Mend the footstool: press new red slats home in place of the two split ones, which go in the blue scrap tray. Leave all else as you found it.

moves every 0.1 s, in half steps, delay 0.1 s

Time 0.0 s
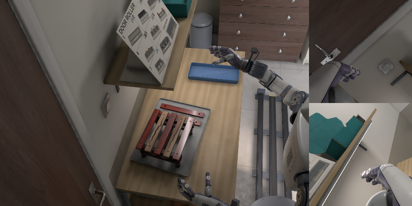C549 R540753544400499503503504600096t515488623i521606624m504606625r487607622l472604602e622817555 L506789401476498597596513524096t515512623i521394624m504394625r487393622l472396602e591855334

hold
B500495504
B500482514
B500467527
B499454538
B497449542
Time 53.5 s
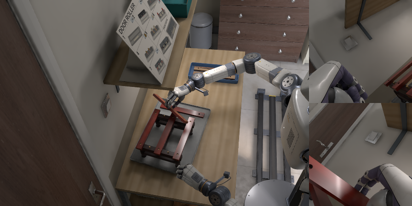C549 R481832531436567462442426467030t515524624i524569625m506568626r490542556l478542551e601807583 L493821427445567549550574455000t521456581i518452624m506456574r490460566l478462559e585817331

R468496447510556473500e435462482
R470498449511552465500e420464469
R470498454508546462500
R470498457505544456500
R467496457502544456500
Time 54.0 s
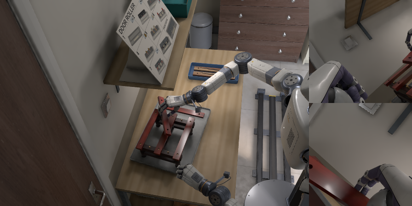C549 R473832519449586496414449498030t515524624i524569625m506568626r490542556l478542551e580799573 L493821427445567549550574455000t521456581i518452624m506456574r490460566l478462559e585817331

R465498456498542455500
R464504454494540453500
R463518453491534453500
R465532458491526459500
R475536471492518472500
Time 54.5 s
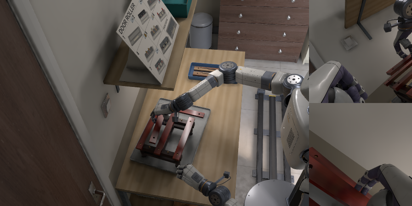C549 R465835507490599502405489531030t515524624i524569625m506568626r490542556l478542551e558795548 L493821427445567549550574455000t521456581i518452624m506456574r490460566l478462559e585817331

R488530484495508486500e479496461
R496518496497502494500e492496486
Re500502497
hold
hold
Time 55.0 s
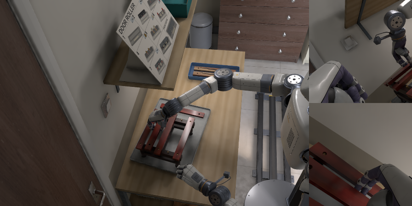C549 R463840504500600499407501536030t515524624i524569625m506568626r490542556l478542551e555795543 L493820427445567549550574455000t521456581i518452624m506456574r490460566l478462559e585817331

hold
R500498500
R499496499
hold
hold
R500502500
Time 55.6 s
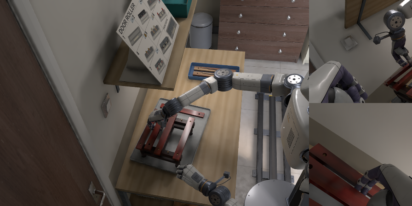C549 R463840504500600499407501536030t515524624i524569625m506568626r490542556l478542551e555795542 L493821427445567549550574455000t521456581i518452624m506456574r490460566l478462559e585817331

R500504500
R500508500
R500508500
R500510500
R500508500
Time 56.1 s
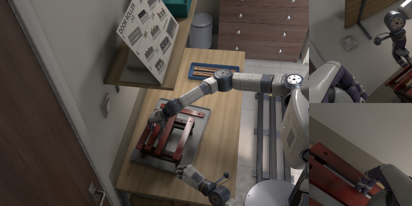C549 R463841504500600499407501536030t515524624i524569625m506568626r490542556l478542551e555796542 L493821427445567549550574455000t521456581i518452624m506456574r490460566l478462559e585817331

R500506500
hold
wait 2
Rt500504499i500498500m500497499
Rt500499500i500499500m500499500
Rt500498500i500502500m500502500
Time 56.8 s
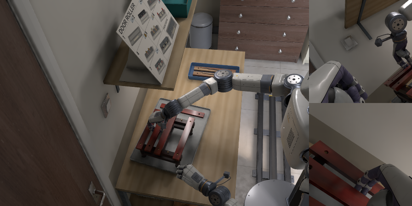C549 R463842504500600499407501536031t515523624i524569625m506569626r490542556l478542551e555797542 L493821427445567549550574455000t521456581i518452624m506456574r490460566l478462559e585817331

Rt500497500i500504500m500504500
Ri500503500
Rt500499500
hold
Rm500502500
R499494501
R499486501
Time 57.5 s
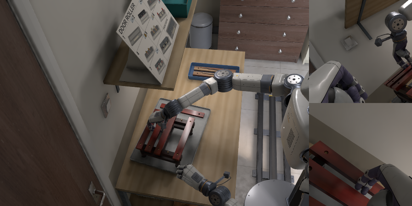C549 R463842504500600499407500536037t515520624i524572625m506572625r490542556l478542551e555796542 L493821427445567549550574455000t521456581i518452624m506456574r490460566l478462559e585817331

R499478501503500506500m500503500r500499501l500499501
R496478501507500516500m500501500r500497503l500500503
R491484503509502524500i500501500r500499506l500499503
R489490503512502530500r500499505l501497504
R487492504514500531500l501498505
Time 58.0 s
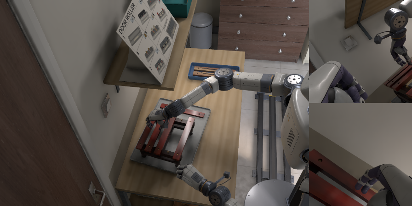C549 R460837505484599506409483537038t515520624i524573625m506574625r490540561l478540554e556796545 L493821427445567549550574455000t521456581i518452624m506456574r490460566l478462559e585817331

R489494505514500531500r500500502l500500503e508506514
R491500503509500527500r500500502l500501503e507508510
R496508501507500519500r500500502l500500502e504510504
R499516499r500500502
R501522499r500500502
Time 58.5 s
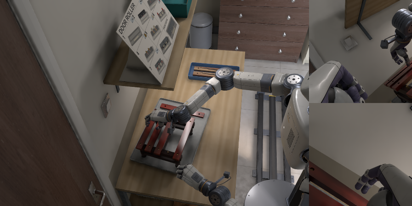C549 R458838506465593514414462534038t515520624i524573625m506574625r490540564l478539559e558799547 L493821427445567549550574455000t521456581i518452624m506456574r490460566l478462559e585817331

R503524500500500500500
R503530500
R500534503t501496501
R497538503t501493502
R496538504t501490503
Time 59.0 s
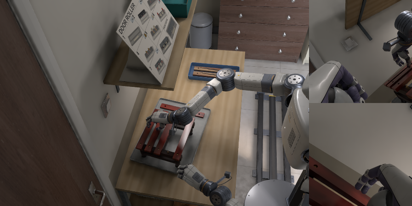C549 R459839505464592513414462534031t514528622i524573625m506574625r490540566l478539559e558800547 L494820427444567549550574456000t521456581i518452624m506456574r490460566l478462559e585817331

Rt501488503
Rt502486503
Rt502484503
Rt502483503
R494530506t503481503
R497520503t503480503
R507500510503498503500t503479502
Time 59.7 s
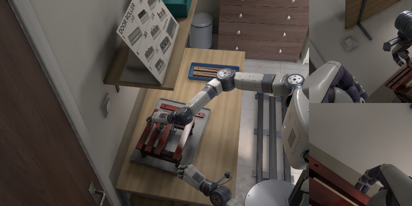C549 R459839505464593513414462534032t515527623i524573625m506574625r490540566l478539559e558800547 L494820427445567549550574456000t521456581i518452624m506456574r490460566l478462559e585817331

R521478522505490509500t502478502
R535466539507478519500t500477500i500503500m500503500e545488576
R546468559508466531500t498489499e577492606
R551480567506456538500t498507499m500502500e603504615
R548496565502450540500t498513499e610508602
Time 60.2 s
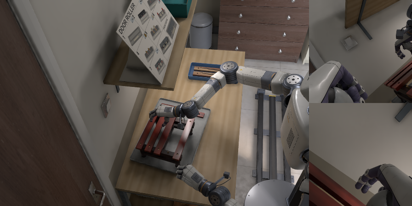C549 R466832514447584510417446516058t517503625i524576625m506576625r490540566l478539559e574799568 L493820427445567550550574456000t521456581i518452624m506456574r490460566l478462559e585817331

R541500560499446534500t499513500e610514583
R540504559497442528500e606522564
R537502556495444521500
R532504547497452508500
R526506544500456503500
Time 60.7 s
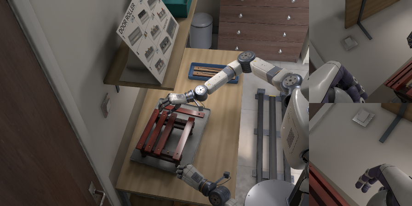C549 R476831528430567478436426480044t516517625i524576625m506576625r490540566l478539559e599806582 L493820427445567549550574455000t521456581i518452624m506456574r490460566l478462559e585817331

R522504546499456501500
R529506556500450500500e513546485
R533498560500442500500
R537494564500438500500
R540498567504438496500
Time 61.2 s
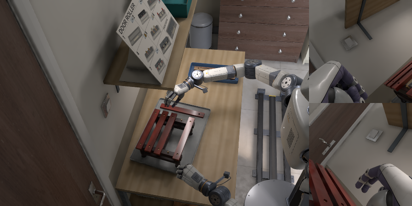C549 R485832541447568449452426453044t516517625i524576625m506576625r490540566l478539559e600815578 L493820427445567549550574455000t521456581i518452624m506456574r490460566l478462559e585817331

R541508569516444490500
R543522567527452485500
R536550554539468479500
R526578539546482478500
R515598519547492480500
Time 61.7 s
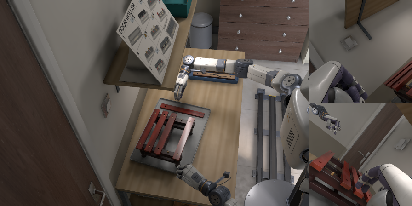C549 R497841557479584450468446423044t516517625i524576625m506576625r490540566l478539559e587807575 L493821427445567549550574455000t521456581i518452624m506456574r490460566l478462559e585817331

R504604504544498482500
R497582497533500488500
R497552497519500493500
R500522500
R500506500503500500500
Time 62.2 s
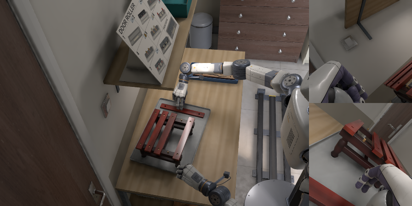C549 R499862559491596475464474410044t516517625i524576625m506576625r490540566l478539559e584809573 L493821427445567549550574455000t521456581i518452624m506456574r490460566l478462559e585817331

hold
hold
hold
R500500500
R499504499507500499500
R500510497514500495500
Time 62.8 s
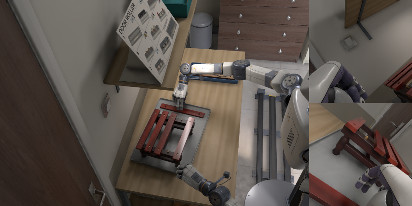C549 R498863560491597478464476410044t516517625i524576625m506576625r490540566l478539559e585808573 L493821427445567549550574455000t521456581i518452624m506456574r490460566l478462559e585817331

R499516496524500491500
R497522494530500488500
R497524494524500491500
R499524496517500495500
R499522499509500497500
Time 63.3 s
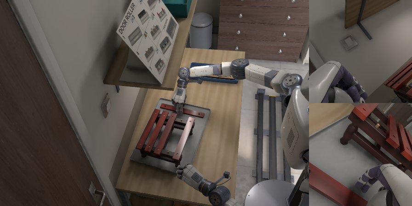C549 R498869559499600498463498407044t516517625i524576625m506576625r490540566l478539559e583807572 L493821427445567549550574456000t521456581i518452624m506456574r490460566l478462559e585817331

R499516499
R500508500
hold
Rt499505500i500495500m500495500
hold
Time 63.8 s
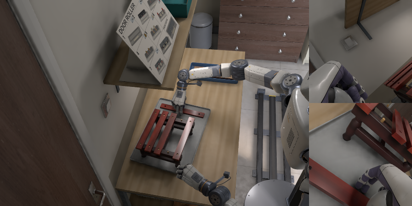C549 R498871559500600499463499407043t515518625i524575625m506575625r490540566l478539559e582807572 L493821427445567549550574455000t521456581i518452624m506456574r490460566l478462559e585817331

Rt500505500i500495500m500495500
Rt500506500i500495500m500495500
Rt500506499i500495500m500495500
Rt500503500i500495500m500495500
Rt500505499i499499500m500498499
Rt501510498i499497499m500497498r500501498l501500498
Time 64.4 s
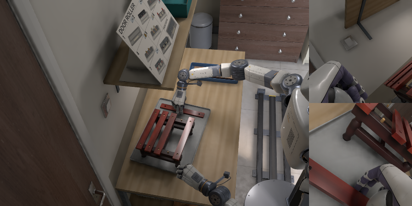C549 R498871559500600499463499407031t515522625i524568626m506568626r490540566l478539559e582807572 L493821427445567549550574455000t521456581i518452624m506456574r490460566l478462559e585817331

Rt501512497r500500497
Rt501512498i499495499m500495499l501501497
R500500500m500494499r500500497
Rt501510498r500500497l501500498
Ri500494499l500500498
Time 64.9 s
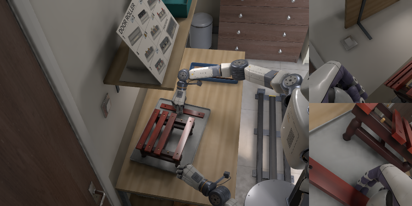C549 R498871559500600499463499407030t515524625i523569626m506569626r490540562l479540556e582807572 L493821427445567549550574455000t521456581i518452624m506456574r490460566l478462559e585817331

R500498500r500500497l500500498
R500482500499500501500
R501462501491500503500r500501497l500501498
R501434504479500507500
R501416504466500514500
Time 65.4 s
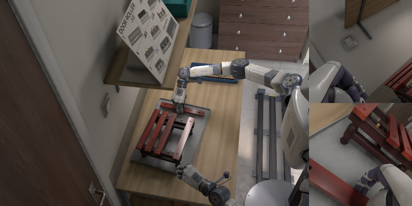C549 R498863559497600492463492407030t515524625i524569626m507569626r490541558l479541553e584806574 L493821427445567549550574455000t521456581i518452624m506456574r490460566l478462559e585817331

R503412509453500518500r499501498l500501498
R503418509444500520500
R503422506440502522500
R501430496442504523500r500502499
R500440477450512523500
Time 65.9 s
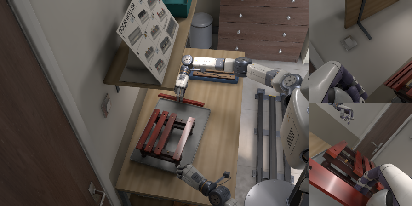C549 R498840559478582447469442424030t515524625i524569626m507569626r490542556l478542551e588807575 L493821427445567549550574455000t521456581i518452624m506456574r490460566l478462559e585817331

R497450459459524520500
R495466443473536512500
R496482432484544507500
R496492424493550504500e587516527
R494498419499556501500e575510520
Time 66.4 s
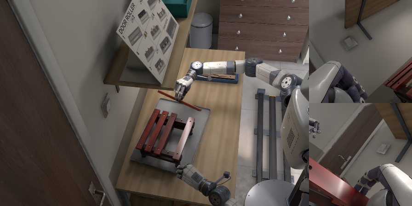C549 R495832543449565443457424452030t515524625i524569626m507569626r490543556l478542551e609814582 L493821427445567549550574455000t521456581i518452624m506456574r490460566l478462559e585817331

R494500425501554499500
R495498438503548497500
R494498448503540494500
R494496453504534493500
R495496463504530490500e463436511
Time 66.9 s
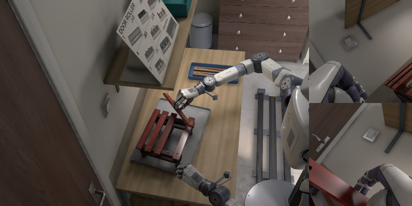C549 R493831528434569469437427472030t515524625i524569626m507569626r490543556l478542551e612805587 L493821427445567549550574455000t521456581i518452624m506456574r490460566l478462559e585817331

R495498472504528487500
R496502473506526486500
R493500470507526485500
R491498459505532476500
R488496447505540468500
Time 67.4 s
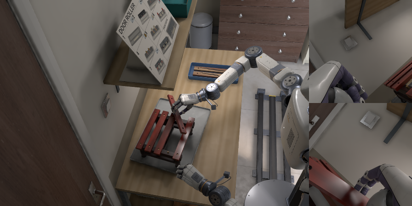C549 R491831520440579489422439488030t515524625i524569626m507569626r490543556l478542551e600798585 L493820427445567549550574455000t521456581i518452624m506456574r490460566l478462559e585818331

R487496440505542459500
R486498439502544453500
R484498437498542452500
R483500436492542452500e393486406
R483514439491536456500
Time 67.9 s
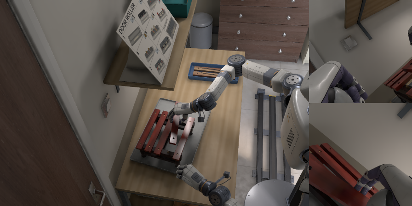C549 R489832505477597505405476522030t515524625i524569626m507569626r490543556l478542551e571797566 L493821427445567549550574455000t521456581i518452624m506456574r490460566l478462559e585817331

R484530440491528459500
R488536456491516470500
R493534473495508483500
R497524489499504493500
hold
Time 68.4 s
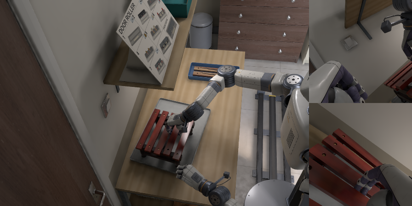C549 R487840494501600500407500537030t515524625i524569626m507569626r490543556l478542551e561799551 L493821427445567549550574455000t521456581i518452624m506456574r490460566l478462559e585817331

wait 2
R499498501
hold
R500498503
R500498503
R499502501
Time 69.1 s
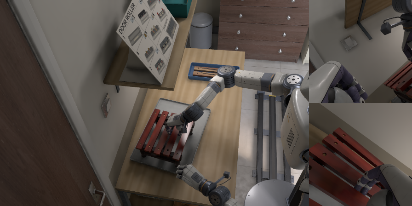C549 R487840494500600500407500537030t515524625i524569626m507569626r490543556l478542551e561799552 L493821427445567549550574455000t521456581i518452624m506456574r490460566l478462559e585817331

R500508500
R500512500
R500510500
R500506500
hold
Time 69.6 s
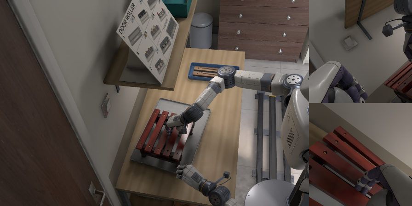C549 R487842494500600500407500537030t515524625i524569626m507569626r490543556l478542551e561800551 L493821427445567549550574455000t521456581i518452624m506456574r490460566l478462559e585817331

hold
R500500500t500509498i499496499m499495498
Rt500504499i500498499m500498499
Rt500499500i500501500m500501500
Rt500497500i500503500m500503500
Rt500496500i500505500m500505500
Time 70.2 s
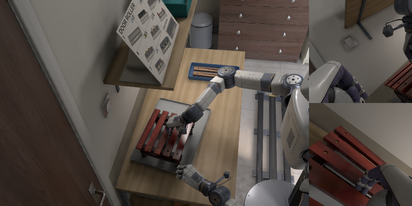C549 R487842494500600500407500537033t515522625i524570626m506570626r490543556l478542551e561800551 L493821427445567549550574455000t521456581i518452624m506456574r490460566l478462559e585817331

Rt500496500
Ri500503500
Rm500503500
hold
R500492500m500503501
R500482500
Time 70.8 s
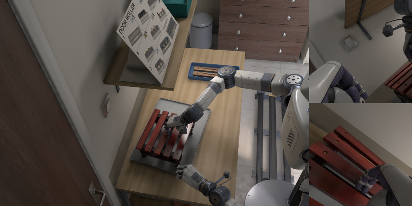C549 R487841494500600500407500537041t515519625i524574626m506574625r490543556l478542551e561800552 L493821427445567549550574455000t521456581i518452624m506456574r490460566l478462559e585817331

R497478500501500507500m500501500r500498502l500499502
R494482503505500517500t500501500m500499500r500499504l500499503
R490486504509500527500i500499500r500498507l501497504e504492510
R489492503512500530500t500502500m500498500l501499505e504498507
R489494503512500533500r500500504l500500503e504506504
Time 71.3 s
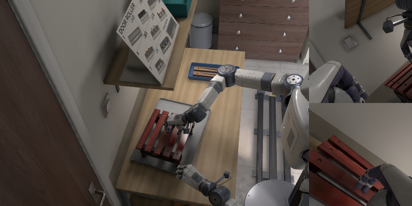C549 R484837495483598507409482536040t515519625i524574626m506574626r490541562l479539555e562798553 L493821427445567549550574455000t521456581i518452624m506456574r490460566l478462559e585817331

R489496503512500533500r500500502l500500503
R491502503509500524500r500500502
R497512500505500514500
R500520500r500500502l501500502
R501522499r500499501
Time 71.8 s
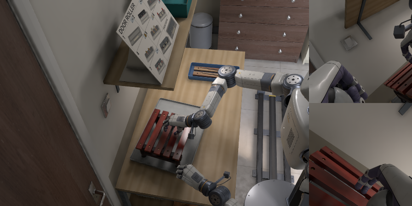C549 R482838496465593513414463534038t515521625i524573626m506573626r490541565l479539559e563801553 L493820427445567549550574455000t521456581i518452624m506456574r490460566l478462559e585817331

R503526500r500499501
R501534501t501498500
R499536501t501496500
R496540504t502493501
R494538506t502491502
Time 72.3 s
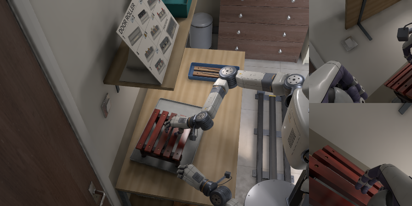C549 R483839495464593513414462534031t513528622i524573626m506573626r490540566l479539560e563803553 L494820427444567549550574456000t521456581i518452624m506456574r490460566l478462559e585817331

Rt503489503
Rt503486503
Rt503484503
Rt504483504
R493528504t504481504
R494516503t504480504
R501496504503502500500t504479503e499490501
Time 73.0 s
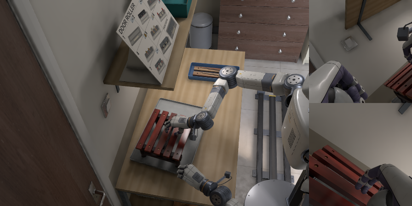C549 R483838495465593513414463535033t515526624i524573626m506573626r490540566l479539560e563803553 L493820427445567549550574456000t521456581i518452624m506456574r490460566l478462559e585818331

R511470506504504504500t504477501i500502500m500502499e500482508
R527450516507508513500t502466497i500514500m500514500e504478516
R539436532511512520500t499476496i500521500m500521500
R549448545514514523500t497493499
R551466553514516526500t497505500
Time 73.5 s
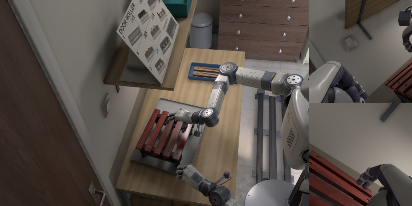C549 R491826502455586523422449538087t517491623i524592626m506592626r490540566l479539560e565798558 L493820427445567550550574456000t521456581i518452624m506456574r490460566l478462559e585817331

R554480559514518526500t498508501
R557486562516518526500
R558488563515516524500e532496536
R555490560511514520500
R542492546508510514500t499501500
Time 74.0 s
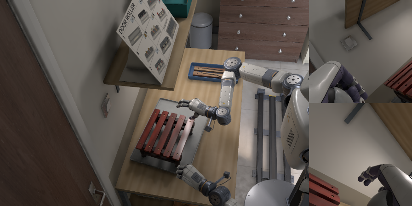C549 R505821518441570540442429540081t515499624i524594626m506594626r490540566l479539560e574798568 L493820427445567550550574456000t521456581i518452624m506456574r490460566l478462559e585817331

R526496530505508509500
R512498516
hold
hold
R503498511500502500500
